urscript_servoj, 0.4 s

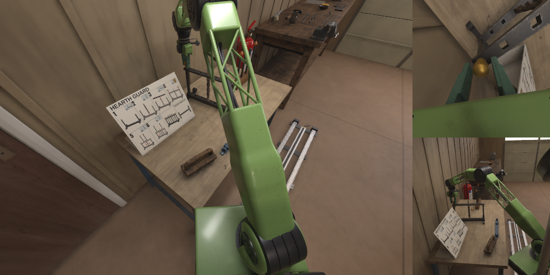R joints -15 48 67 0 65 76, 1010 259 981, 0 0 -100, -87 -49 0, 40. Torso joints 573. Base. Camera 15 190 1488, 62 -4 -78, -6 -100 0
servoj([-0.2661, 0.8457, 1.1633, 0.0011, 1.1291, 1.3207])
rq_move(157)
set_torso([0.573])
set_base([0.000, 0.000, 0.0000])

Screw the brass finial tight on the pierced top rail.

servoj([-0.2657, 0.8461, 1.1625, 0.0033, 1.1303, 0.6665])
set_base([0.000, 0.000, -0.0003])
